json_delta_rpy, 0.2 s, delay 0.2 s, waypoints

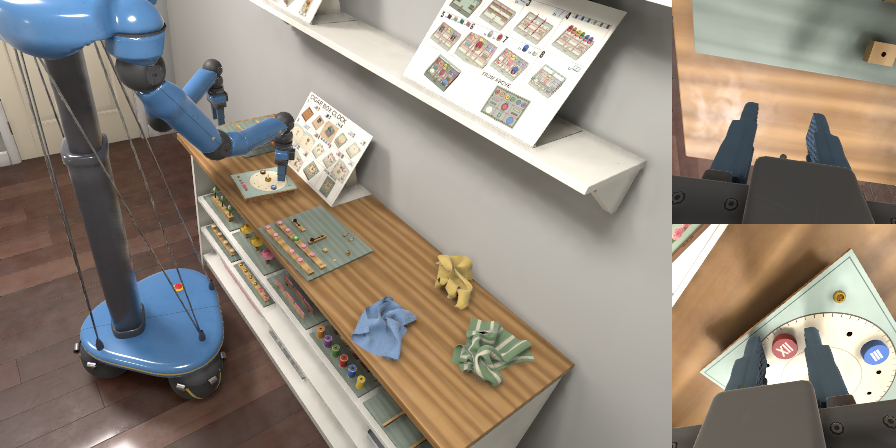R 520 87 846, 0 0 -100, -36 -93 0, 36. L 336 472 904, 6 4 -100, 25 -97 -3, 44. Base. Camera 117 -1449 1862, 31 73 -61, 94 -32 10

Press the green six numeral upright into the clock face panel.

{"right": {"position": {"x": -0.4, "y": -0.6, "z": 1.7}, "rotation": {"roll": -0.1, "pitch": 0.0, "yaw": 0.3}, "grip": 0.29}, "left": {"position": {"x": 0.9, "y": -0.4, "z": 0.1}}, "base": {"forward": 0.2, "left": 0.1, "turn_left": 0.0}}
